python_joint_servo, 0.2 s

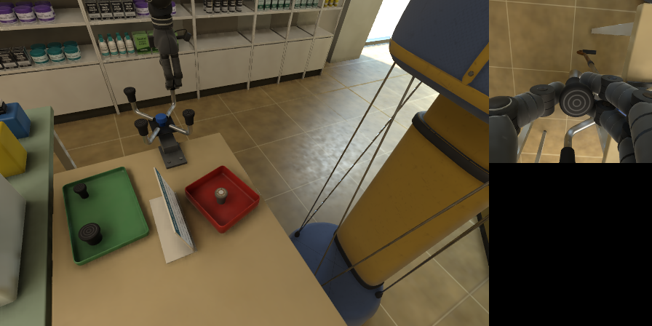R joints 94 62 -119 101 -65 -3 26, 692 -504 1016, 0 0 -100, -20 98 0, 13, tips 0 -16 176, 15 20 177, -15 19 177. Torso joints 946. Base. Camera 702 333 1457, -25 -65 -72, -96 28 8
arm.servo_j([1.649, 1.077, -2.069, 1.757, -1.142, -0.052, 0.462])
arm.gripper.move(0.013)
arm.move_thumb(0.000, -0.016, 0.176)
arm.move_index(0.015, 0.020, 0.177)
arm.move_middle(-0.015, 0.019, 0.177)
torso.move(0.946)
base.move(0.000, 0.000, 0.000)

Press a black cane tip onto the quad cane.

arm.servo_j([1.645, 1.078, -2.069, 1.755, -1.137, -0.055, 0.460])
arm.gripper.move(0.000)
arm.move_thumb(0.000, -0.003, 0.171)
arm.move_index(0.015, 0.010, 0.174)
arm.move_middle(-0.015, 0.008, 0.173)
